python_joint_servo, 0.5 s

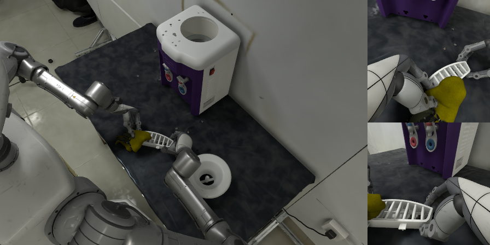R joints 27 48 -72 116 9 -35 91, 488 -46 28, -13 56 -82, 97 23 0, 35, tips 14 24 134, 25 76 135, 6 74 135, -11 68 131. L joints 36 59 -79 129 32 -46 114, 427 89 55, -35 -65 -68, -86 -6 50, 8, tips 15 -30 136, 26 -54 136, 10 -55 137, -11 -46 129. Torso joints 756. Base. Camera 100 -424 1088, 41 32 -85, 64 -77 1
right.servo_j([0.475, 0.830, -1.255, 2.021, 0.149, -0.618, 1.594])
right.gripper.move(0.035)
right.move_thumb(0.014, 0.024, 0.134)
right.move_index(0.025, 0.076, 0.135)
right.move_middle(0.006, 0.074, 0.135)
right.move_ring(-0.011, 0.068, 0.131)
left.servo_j([0.628, 1.025, -1.377, 2.258, 0.552, -0.807, 1.993])
left.gripper.move(0.008)
left.move_thumb(0.015, -0.030, 0.136)
left.move_index(0.026, -0.054, 0.136)
left.move_middle(0.010, -0.055, 0.137)
left.move_ring(-0.011, -0.046, 0.129)
torso.move(0.756)
base.move(0.000, 0.000, 0.000)

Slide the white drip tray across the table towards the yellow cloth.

right.servo_j([0.477, 0.830, -1.256, 2.024, 0.151, -0.619, 1.594])
right.gripper.move(0.020)
right.move_thumb(0.015, 0.037, 0.131)
right.move_index(0.024, 0.068, 0.134)
right.move_middle(0.007, 0.071, 0.134)
left.servo_j([0.664, 0.928, -1.370, 2.197, 0.569, -0.853, 2.003])
left.gripper.move(0.000)
left.move_thumb(0.021, -0.074, 0.118)
left.move_index(0.019, -0.032, 0.125)
left.move_middle(0.005, -0.041, 0.129)
